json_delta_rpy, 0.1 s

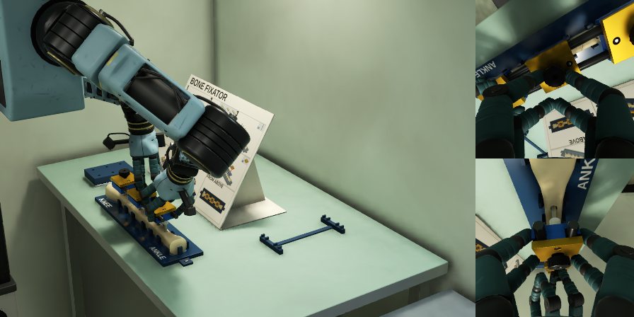R 301 -26 90, -4 59 -81, -100 -1 5, 48, tips 19 -31 131, 19 33 131, -19 29 130, -19 -28 130. L 312 64 111, 7 -4 -100, 47 88 0, 19, tips 19 17 130, 19 -18 131, -19 -6 126, -19 6 126. Base. Camera -315 -1367 795, 48 79 -37, 85 -52 0

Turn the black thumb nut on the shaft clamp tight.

{"right": {"grip": 0.30}, "left": {"position": {"x": -3.0, "y": -2.0, "z": 0.0}, "rotation": {"roll": 0.0, "pitch": 0.0, "yaw": -11.7}, "grip": 0.04, "thumb": {"thumb_x": 0.0, "thumb_y": 1.4, "thumb_z": 0.4}, "index": {"index_x": 0.0, "index_y": -2.1, "index_z": 1.0}, "middle": {"middle_x": 0.0, "middle_y": -2.0, "middle_z": 0.6}, "ring": {"ring_x": 0.0, "ring_y": 2.0, "ring_z": 1.1}}}
